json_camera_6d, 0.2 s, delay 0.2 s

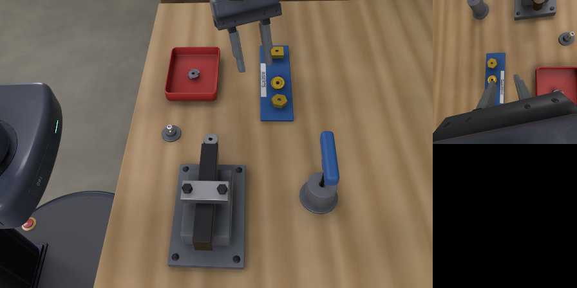R 69 -150 704, 21 86 46, -97 25 -4, 40. Base. Camera 559, -6 -57 -82
{"arm": {"position": [0.069, -0.150, 0.704], "rotation": [0.152, 0.437, -0.887, -0.967, 0.253, -0.041], "gripper": 0.040}, "base": [0.000, 0.000, 0.000]}

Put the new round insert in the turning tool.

{"arm": {"position": [0.112, -0.136, 0.708], "rotation": [-0.160, 0.385, -0.909, -0.987, -0.052, 0.151], "gripper": 0.040}, "base": [0.000, 0.000, 0.000]}
